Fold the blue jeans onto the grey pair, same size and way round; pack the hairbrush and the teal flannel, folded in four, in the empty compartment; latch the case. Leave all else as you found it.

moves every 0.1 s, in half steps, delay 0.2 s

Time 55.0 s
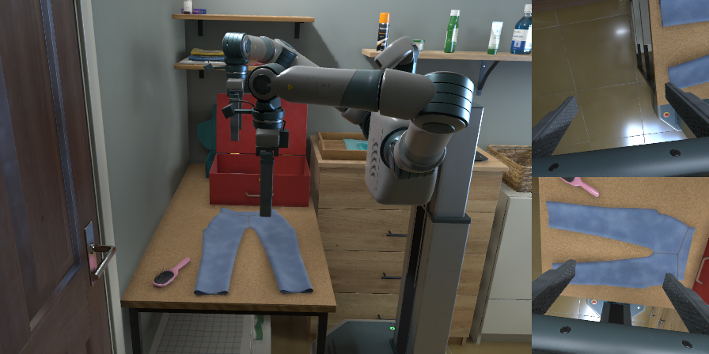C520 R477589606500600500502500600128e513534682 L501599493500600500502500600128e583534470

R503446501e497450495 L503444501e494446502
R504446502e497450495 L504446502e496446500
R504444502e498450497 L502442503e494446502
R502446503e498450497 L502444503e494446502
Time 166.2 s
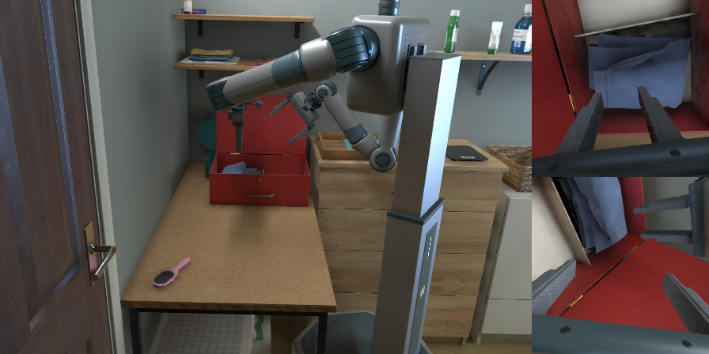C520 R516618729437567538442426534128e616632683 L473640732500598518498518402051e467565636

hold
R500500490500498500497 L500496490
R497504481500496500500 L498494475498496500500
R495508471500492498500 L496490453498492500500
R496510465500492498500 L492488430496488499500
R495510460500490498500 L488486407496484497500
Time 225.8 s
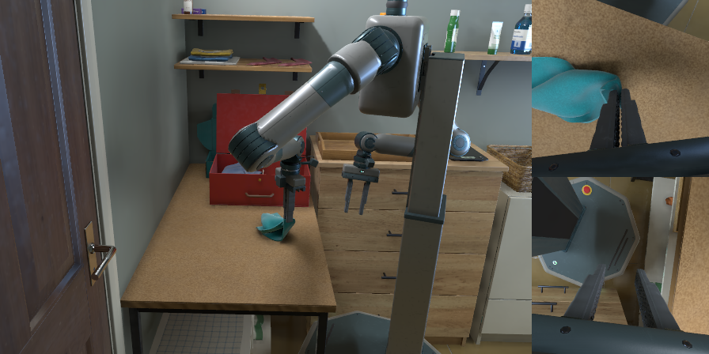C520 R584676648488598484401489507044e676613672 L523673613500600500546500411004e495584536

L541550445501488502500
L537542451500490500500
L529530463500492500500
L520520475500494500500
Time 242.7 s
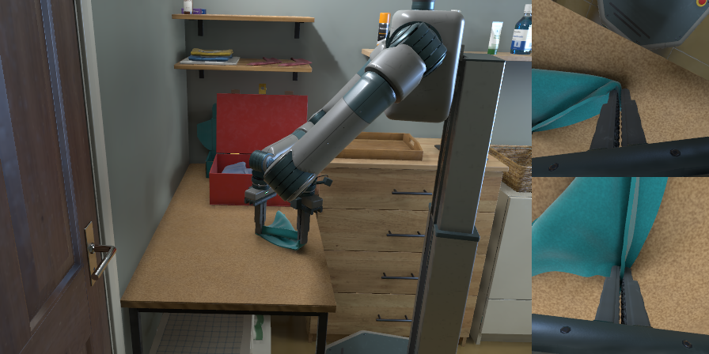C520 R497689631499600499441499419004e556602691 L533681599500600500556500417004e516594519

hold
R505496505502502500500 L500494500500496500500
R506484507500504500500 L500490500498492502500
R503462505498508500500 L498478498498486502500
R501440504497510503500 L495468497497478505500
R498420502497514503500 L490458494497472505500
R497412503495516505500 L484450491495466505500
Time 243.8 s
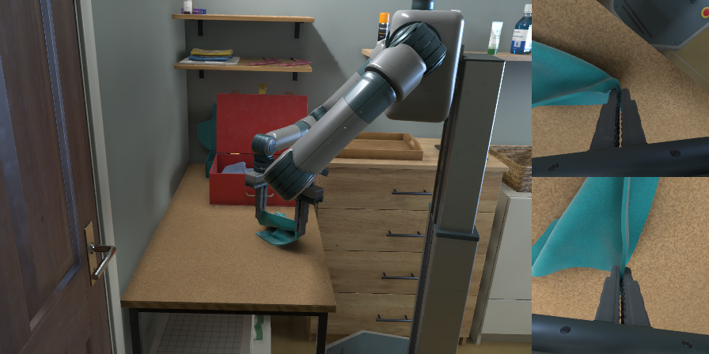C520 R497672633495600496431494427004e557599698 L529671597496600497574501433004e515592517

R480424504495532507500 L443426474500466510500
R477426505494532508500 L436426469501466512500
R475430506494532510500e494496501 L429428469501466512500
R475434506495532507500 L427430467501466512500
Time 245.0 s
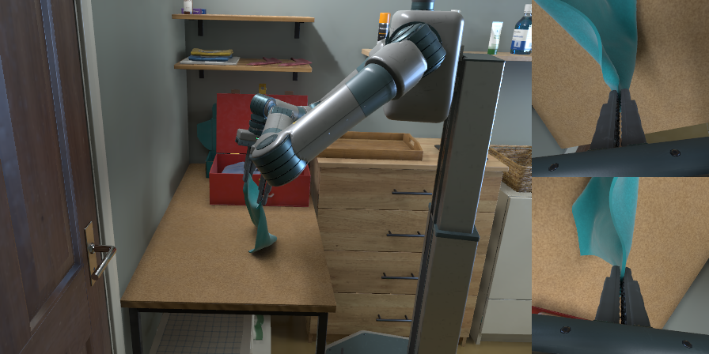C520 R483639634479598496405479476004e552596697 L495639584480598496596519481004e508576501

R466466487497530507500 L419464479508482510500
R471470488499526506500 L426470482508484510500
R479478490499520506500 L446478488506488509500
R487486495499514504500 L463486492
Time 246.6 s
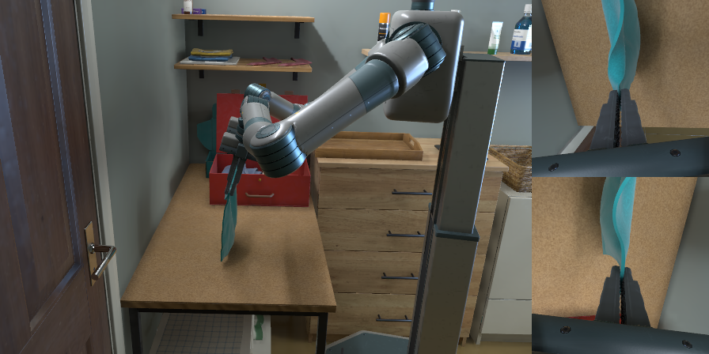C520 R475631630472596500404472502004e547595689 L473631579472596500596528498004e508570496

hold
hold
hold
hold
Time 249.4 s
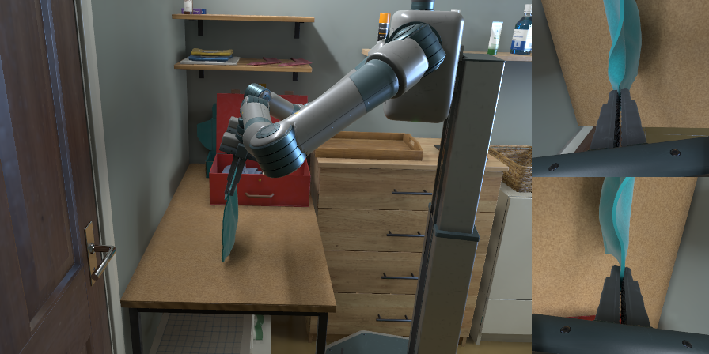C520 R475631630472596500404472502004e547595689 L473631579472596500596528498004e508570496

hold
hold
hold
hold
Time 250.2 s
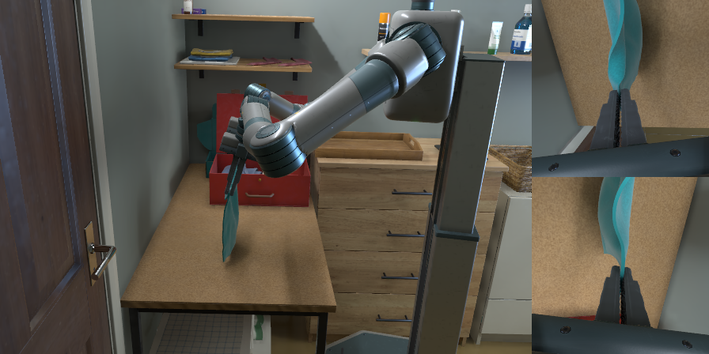C520 R475631630472596500404472502004e547595689 L473631579472596500596528498004e508570496

hold
hold
hold
R509502502 L506502501
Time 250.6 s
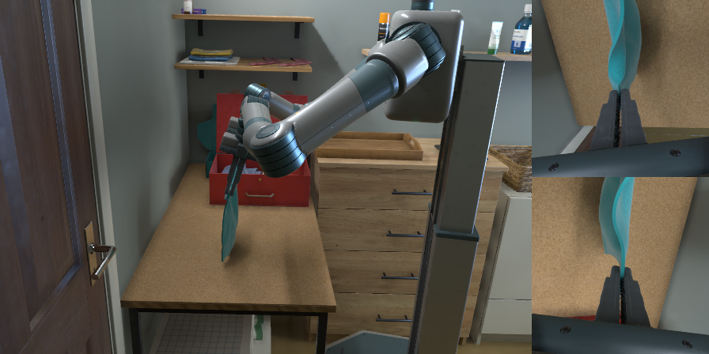C520 R475631630472596500404472502004e547595689 L473631579472596500596528498004e508570496

R513510503 L513508501
R523524503500502498500 L524522499502500498500
R534536505499502496500 L534534498501500496500
R546546504501500494500 L544546496501500494500e515518495
R552552505500500492500 L552554496501500494500
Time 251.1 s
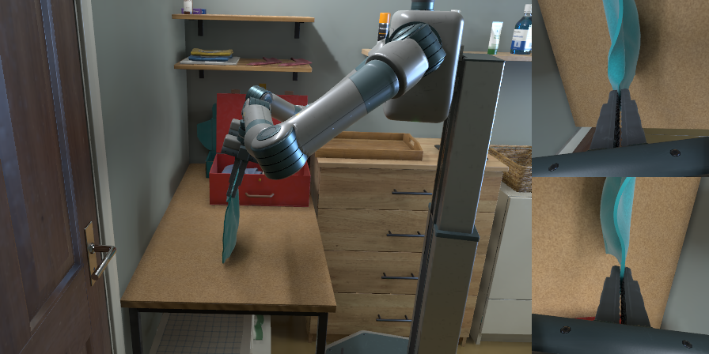C520 R477634630473596500404473502004e549597690 L476634578474596501596526498004e509572495

R556558504500500492500 L557558497500500492500
R558558503500500492500 L559560499500500492500
R560560501500500492500 L559558499500498492500
R560558501500500490500 L562558500500500490500
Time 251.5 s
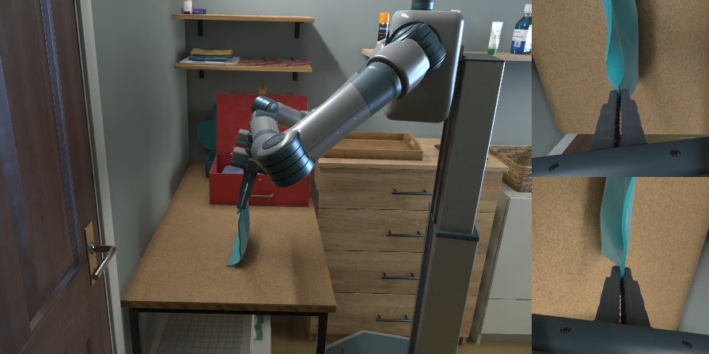C520 R486644631478597501403478502004e556602691 L485644578478597501597522498004e513576494

R560558501500500490500 L562556500500500490500
R562556500498500490500 L560554501500500490500
R564554500498500492500 L564554500500500490500
R566552500500500490500 L566552500500500492500
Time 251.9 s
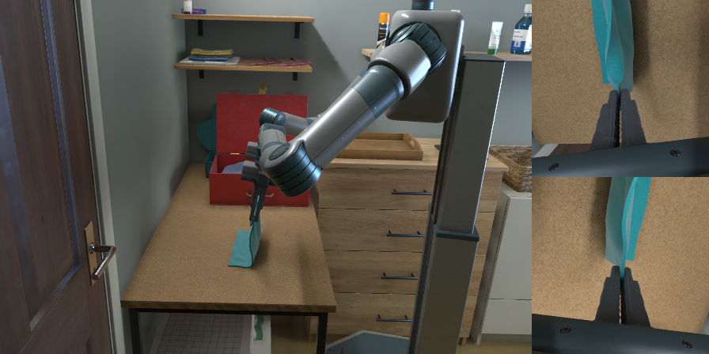C520 R496654631483599501401483502004e562606692 L495654577483599501599517498004e517582493

R566550500500500490500e543526501 L567552499500500490500
R566550502500500490500 L567550499500500490500
R568550501500500490500 L567548499500500490500
R570548501500500490500 L569546499500500490500
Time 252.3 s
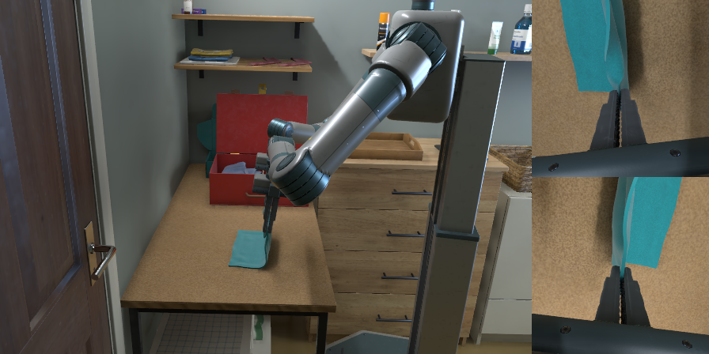C520 R507663630489599500401489502004e570611693 L506663577489599501599511497004e521587493

R572546500499500488500 L570546501499500488500
R572544500499500488500 L570544501499500488500
R566540500500500490500 L568540501500500490500
R559534499500500490500 L559534499500500492500
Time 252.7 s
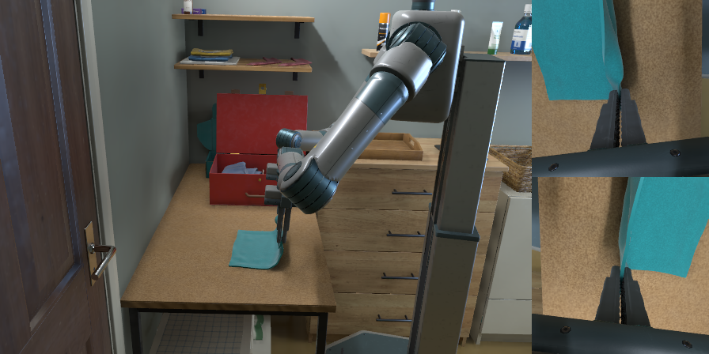C520 R518671630495600500400495502004e577614694 L517671577495600500600505497004e526591494

R545524500 L547524500501500494500
R533516499501500494500 L531516499501498494500
R518508500 L518508500
L508502500500500498500
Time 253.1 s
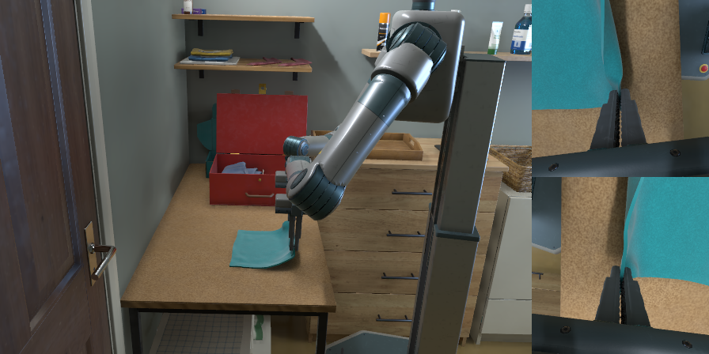C520 R527676630499600500400499502004e582616694 L526676577499600500600501497004e530594493

hold
L502498502
hold
hold
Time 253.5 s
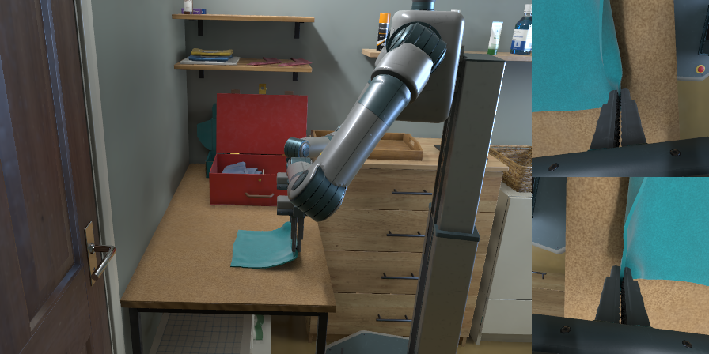C520 R528677630500600500400500502004e582616694 L526677577500600500600500497004e530595493

R498496500 L498496500
R492492500 L492492500
R480486502 L480486500
R470482503 L471482500
R460482503 L461482501e474480504
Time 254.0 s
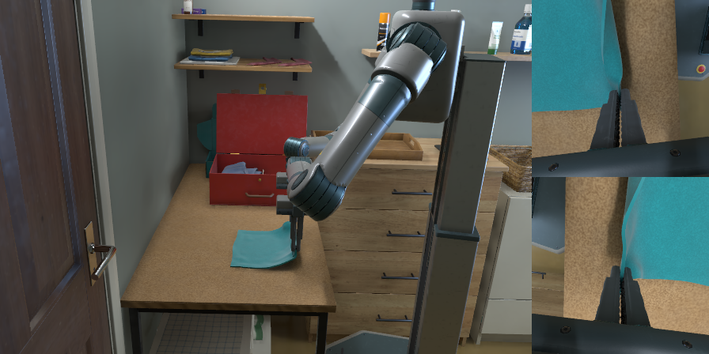C520 R526676630500600500400500502004e581615694 L525676577500600500600500497004e529594494

R453486502 L453486500500500498500
R447492502500500498500 L447492502499500496500
R447496502499500496500 L445496500499500494500
R445498502499500494500 L445498502501500494500
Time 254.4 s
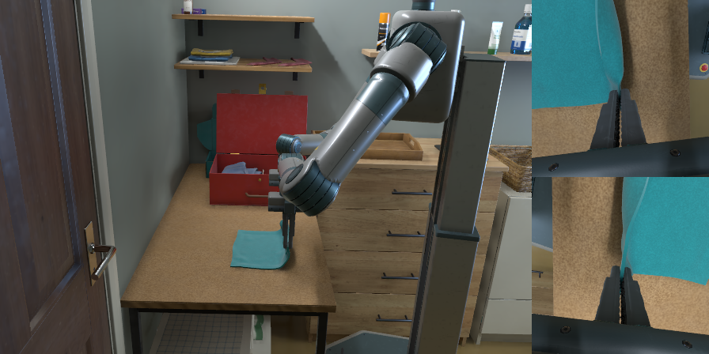C520 R518674630501600500400501502004e575613692 L517674577501600500600499498004e525591494

R445500502499500494500 L447500502501500494500
R447502502501500494500 L447502502501500494500
R449504501500500492500 L449504501500500492500
R449508501500500492500 L449508499500500492500
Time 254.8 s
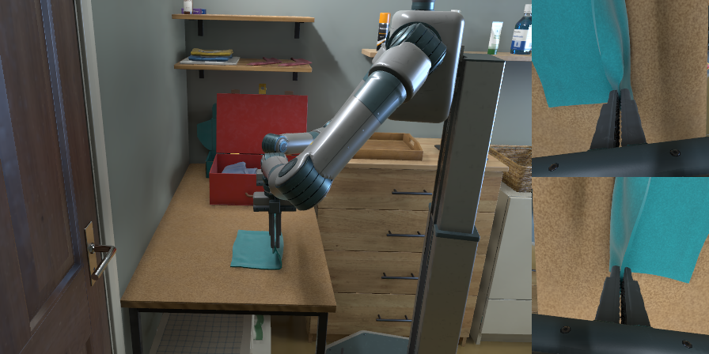C520 R509674631505600500400505502004e568611689 L508674577505600500600495497004e521589496

R449514501500500490500 L449514501500500490500
R451518503500502490500 L451520501500500490500
R453522502500502490500 L451522503500500490500
R455524502500502492500 L453524500500500490500
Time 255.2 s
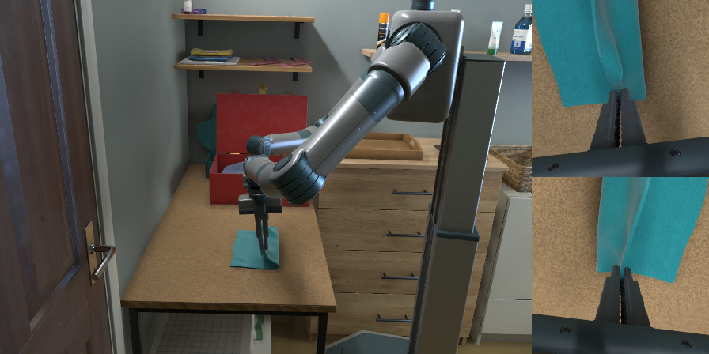C520 R500677631511599500401511502004e559607684 L499677577511599500599489497004e518588500

R457526501500500492500 L455526502500500490500
R458528503500500490500 L457528501500500490500
R460530503500500490500 L459528501500500490500
R464528502500500490500 L464528502500500490500
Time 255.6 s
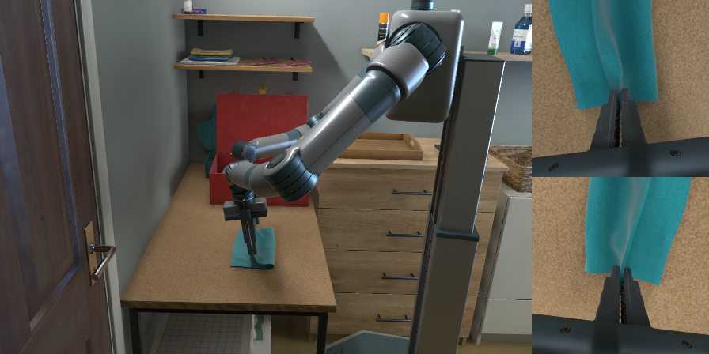C520 R492682631518598500402518503004e552603677 L490682577518598500598482497004e515588506

R470528503500500492500 L469528501500500492500
R480520502 L480522500499502494500
R488512501500500498500 L488514501499502496500
R496506501 L494506501
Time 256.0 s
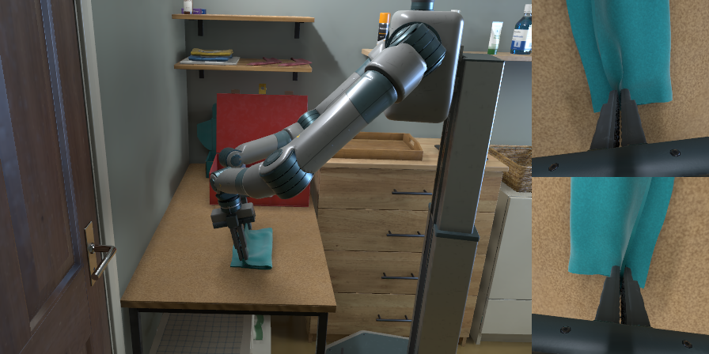C520 R486687631524597499403524503004e544598668 L484687577523597500597477497004e513589512

hold
hold
hold
hold
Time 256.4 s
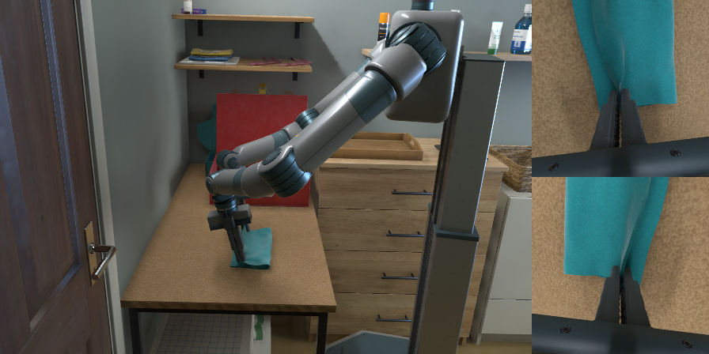C520 R485688631523597499403523503004e543597667 L483687577524597500597476496004e513589514

R500496502500500498510 L502502498498500500510
R498496500500500498512
R496496501 L498502498
R494496501500500500510 L496498501500500500511
R494496501 L492494502
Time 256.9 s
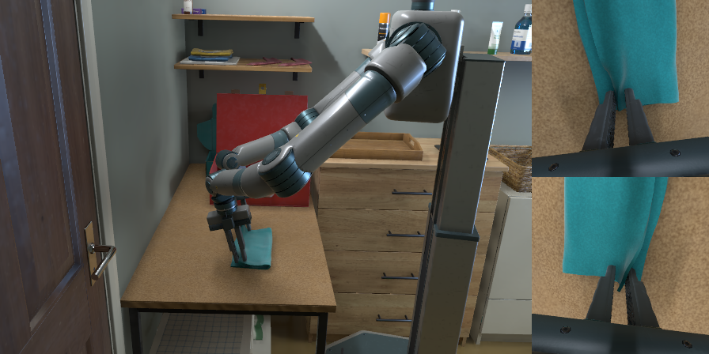C520 R485688631524597499403524503016e543597666 L483688577524597499597476497014e513589514

R492494500500500502510 L492494502500500500510
R490494500 L490494502
R490494502500500502506 L490494500500500500506
R488490503 L488490501500500502500
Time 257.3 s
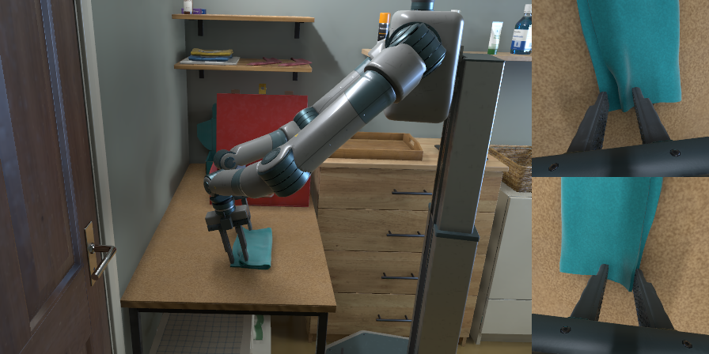C520 R483687631524597499403524503036e541595665 L481687577524597499597476497035e512589515

R486484503501500504503 L486484501499500504503
R484468502500500508500 L484468502500500508500
R484452502500500510500 L482452502500500510500
R486448501500500510500 L484446502500500510500
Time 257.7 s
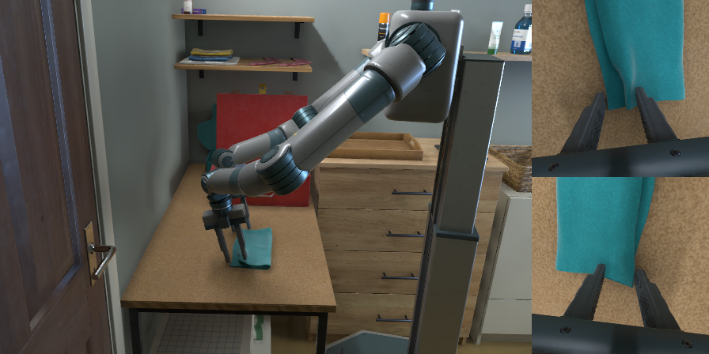C520 R481686631523597500403523503044e540594665 L479686577523597499597477497044e511587515

R490452500 L488452501500500508500
R494470501499500504500 L494470499
L498484500500500502503
R500494502
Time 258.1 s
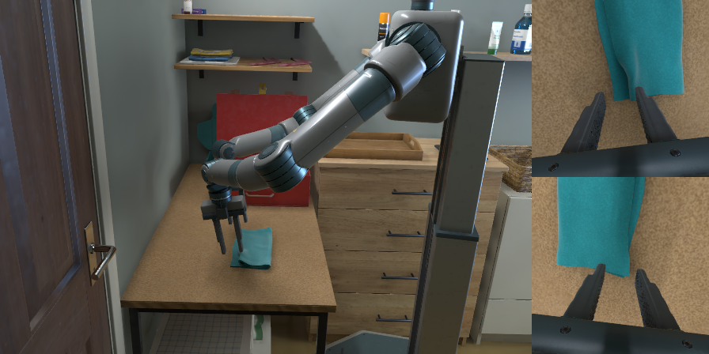C520 R478678631518598500402518503044e541595669 L476678577518598499598482497044e510584511

hold
L502498502
hold
hold
hold
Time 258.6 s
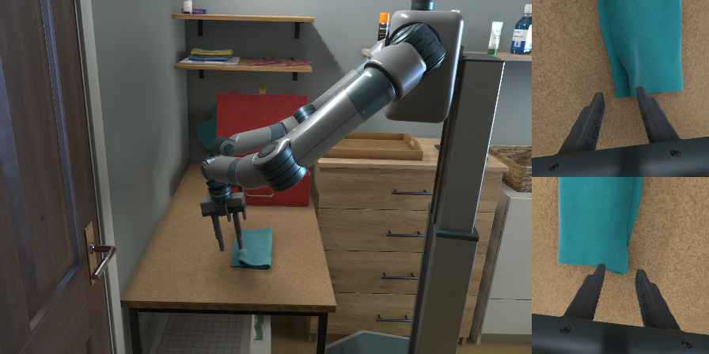C520 R477677632517599499402517503044e541595670 L476677577517599500598483497047e510584511

R511494502500504502500 L513504501
R521490503501506504500 L525512501e504504501
R542484505502512508500 L537522500e509510496
R561476509502516510500 L545530498500498500500e513514495
R581470506501520514500 L543532499
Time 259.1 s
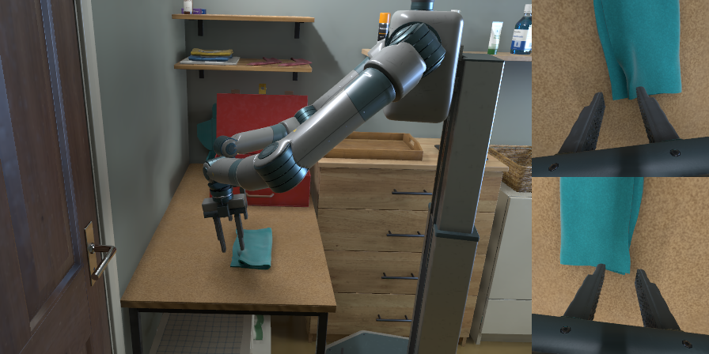C520 R480676632515599499401515506044e544597673 L478679577517598500598483497047e511585510

R594468508502524516500 L537532500
R599472504502526518500 L529530500
R601480502502528516500 L521530501
R604488499501528512500 L515524501
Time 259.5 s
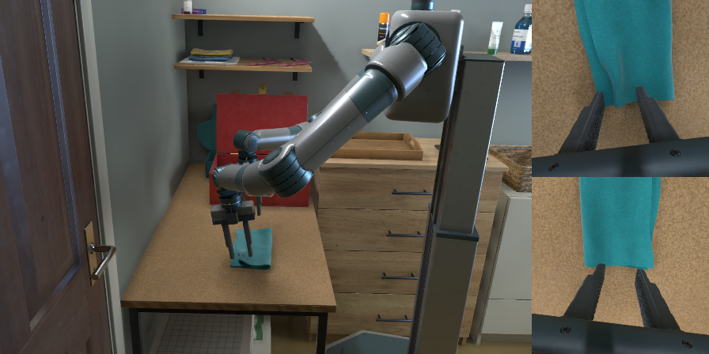C520 R494671633505600499402505519044e559606684 L485685577518598500598482497047e514588509

R605494495498528509500 L515516501
R606498490497526507500 L515508501
R607498484495526505500 L516500500
R608500480495526505500 L518496500
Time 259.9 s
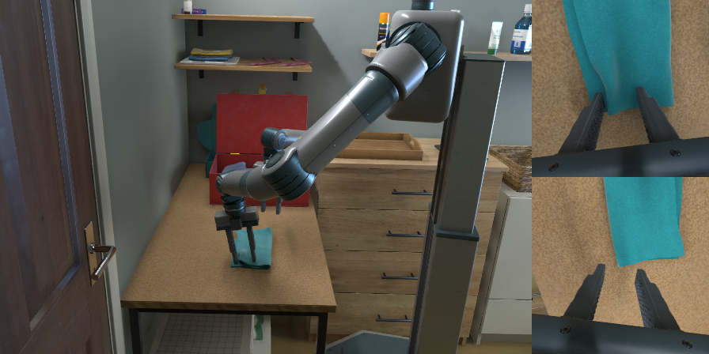C520 R511669632498600499406498535044e575614690 L487688577517598500598483497047e515589509

R607500476495526505500 L520494500
R606500472495526505500 L518490500
R604498470495526505500 L515486501
R604500470495526505500 L511480502
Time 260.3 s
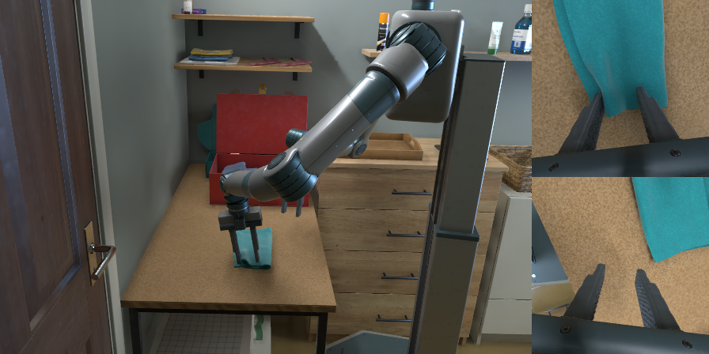C520 R529669627494600496413496549044e591620690 L490688577517598500598483497047e516590508

R604500470495526505500 L508478500
R604500470497526505500 L506474501
R604500468497524503500 L504472499
R604502468497522503500 L500466500
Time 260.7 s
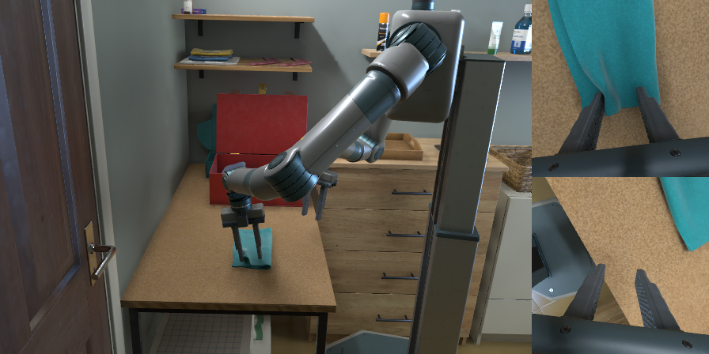C520 R547669622489599495422495562044e607624688 L491684577517598500598483497047e516589506

R603504467497522503500 L496460499
R603506465497522503500 L492460500
R600506463497522505500 L490466502
R593506465497520503500 L492478502
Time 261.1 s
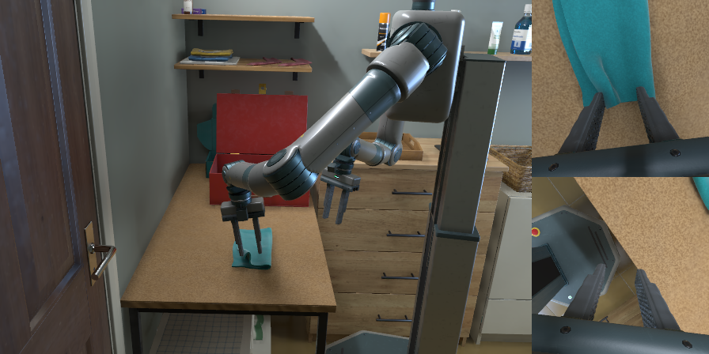C520 R564670616487599495431495572044e623625684 L490678577517599500598483497047e515586504

R581506469498516502500
R561504478498512502500
R544504484500508502500
hold
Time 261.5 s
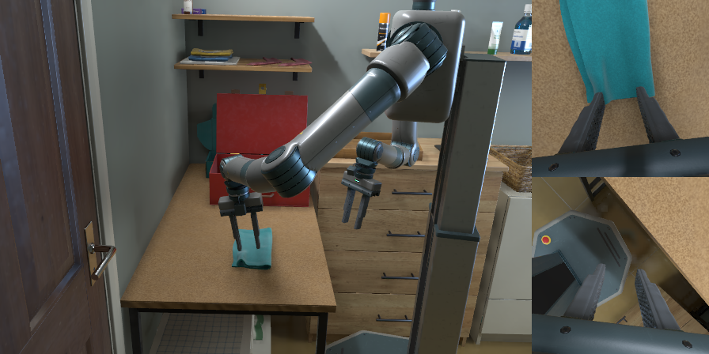C520 R578671611485599495439494579044e637624680 L489676577517598500598483497047e514585504

R511500495500502500500
hold
hold
R502500502
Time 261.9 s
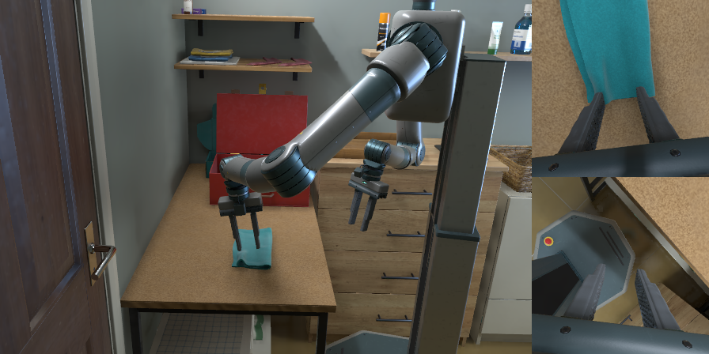C520 R580672609484599495440494580044e640624679 L489676577518598500598482497047e514585504

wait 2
L502498500500504502500
L502498500500512502500
L502500498503520503500
L503500497505528505500
L503502497507534505500
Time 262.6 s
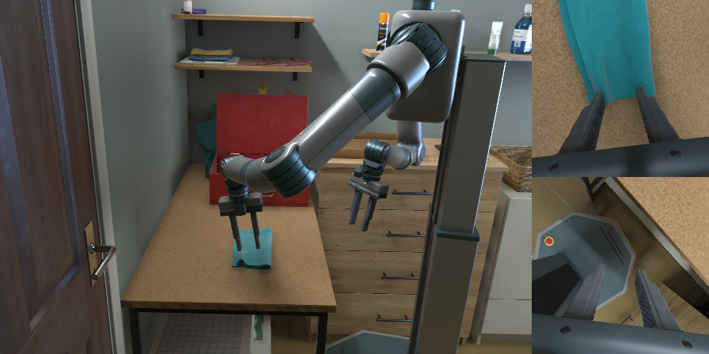C520 R580672610484599495440494580044e640624679 L489676577517599500598483494047e514585504

L505502497507540505500
L503502497507542505500
L505504497508542506500
L505504497508540506500
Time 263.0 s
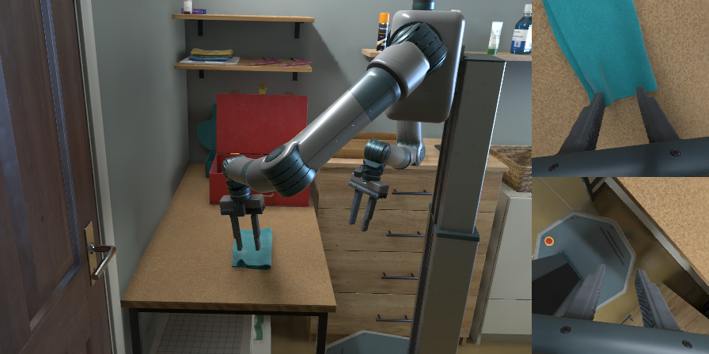C520 R581672610484599495440494580044e640624679 L489677576514599500595486473047e514584502

L505504497508540506500
L503504495508540506500
L505504497508542506500
L505506497508542506500
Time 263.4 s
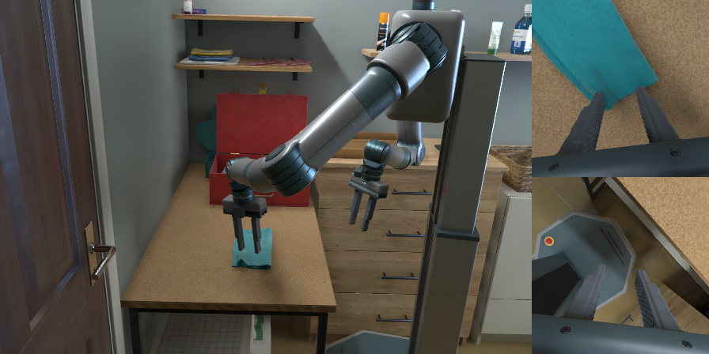C520 R580672610484599495440494580044e640624679 L490678575511599502586491450047e514583500

L506506499508542506500
L506506499507540505500
L505506497507540505500
L505506497506540507500
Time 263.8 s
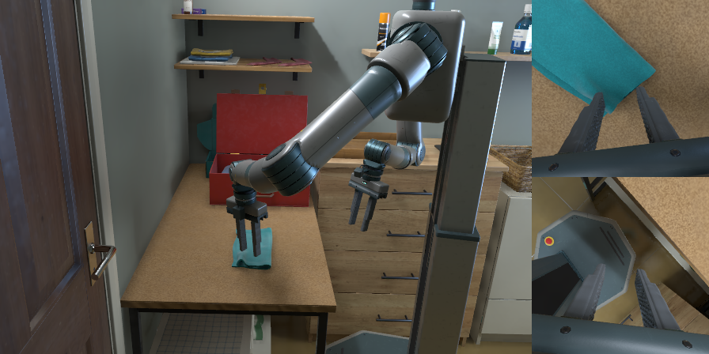C520 R580672610484599495440494580044e640624679 L491679575508600504572497430047e514582498

L505506497506542507497
L508506498506542507500
L508508498504542507500
L510508498504540507500
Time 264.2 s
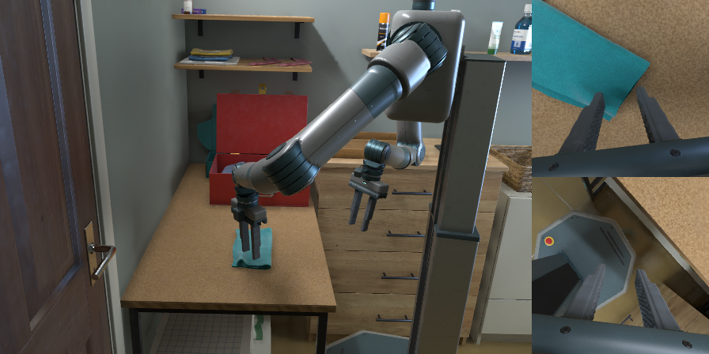C520 R580672610484599495440494580044e640624679 L491680574506600506553502415044e514581497

L510510498504540507500
L509510496506540507500e496490493
L508512498506542507500
L508512498506542507500
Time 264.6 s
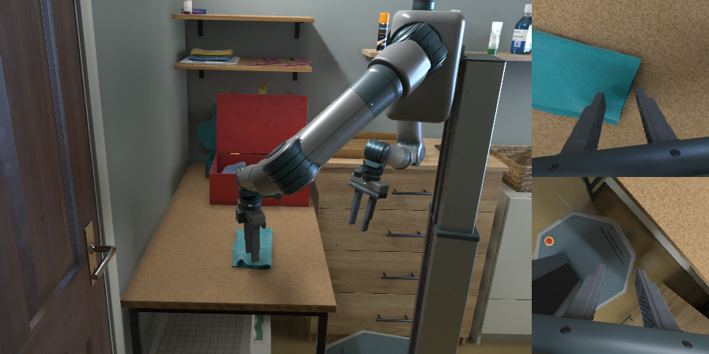C520 R580672610484599495440494580044e640624679 L492682574503600507530506405044e514580495

L506514499504538507500
L504514499504534507500
L502518502503526505500
L502520502
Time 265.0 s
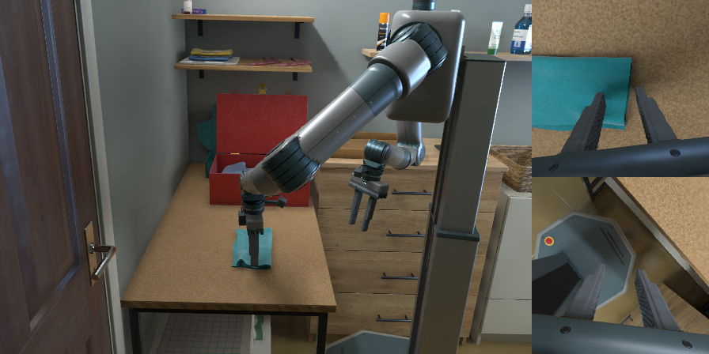C520 R580672610484599495440494580044e640624679 L493685573501600509507509401044e514579495

L502522502
L502520500
L502518502
L502512502
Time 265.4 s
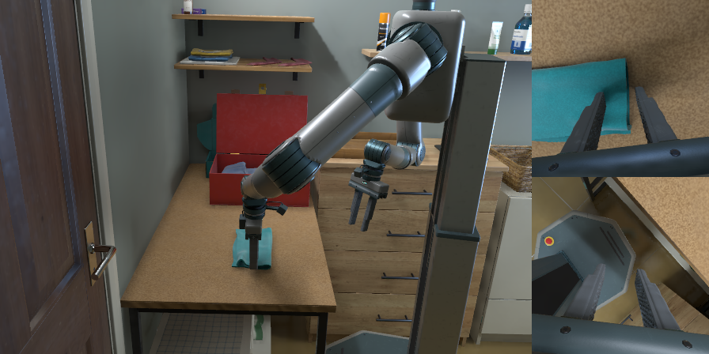C520 R580672610484599495440494580044e640624679 L493688573500599511498511401044e514580496

L502508502
hold
hold
hold
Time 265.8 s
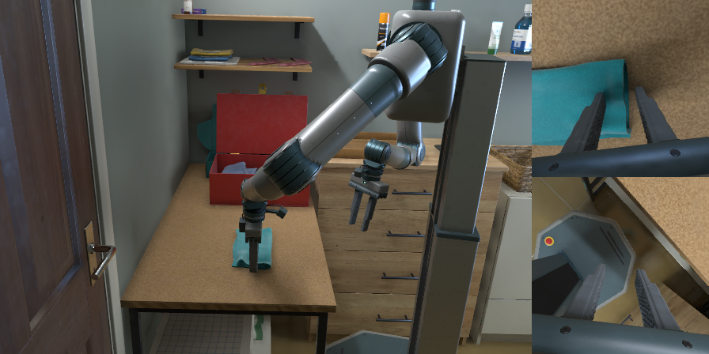C520 R581672610484599495440494580044e640624679 L493690573500599511498511401044e515581496

L502506502500500500497
L503506503502500500493
L503506505504500501500
L503504505504500501494
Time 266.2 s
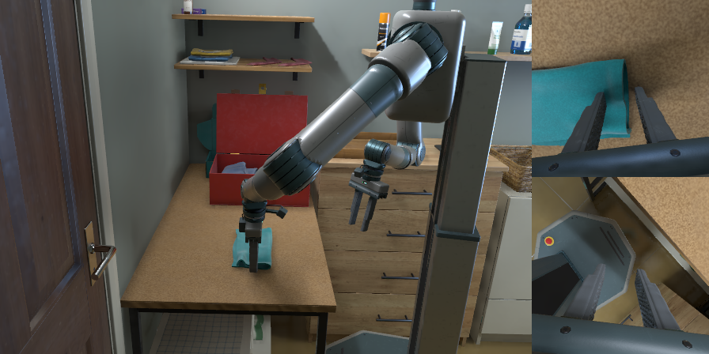C520 R581672610484599495440494580044e640624679 L493690574500599511498511401037e515581496

L504504507506500501500
L504504507506500499494
L503504512506500499500
L502504510504500499494
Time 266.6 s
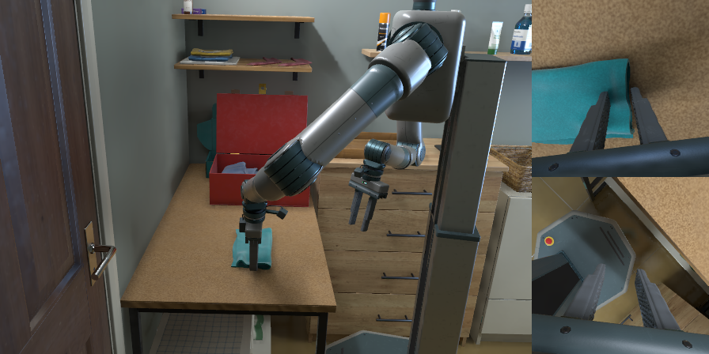C520 R581672610484599495440494580044e640624679 L493690574500599514497514401025e515581495

L503504514504500501500
L503504512504500501494
L503504514
L503502512500500500495
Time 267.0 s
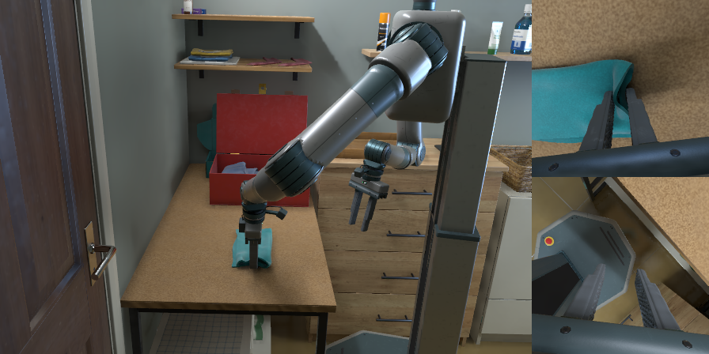C520 R581672610484599495440494580044e640624679 L493690576500599517497517401013e516581495

L503502512
L504502509500500500495
L504504507500500500495
hold
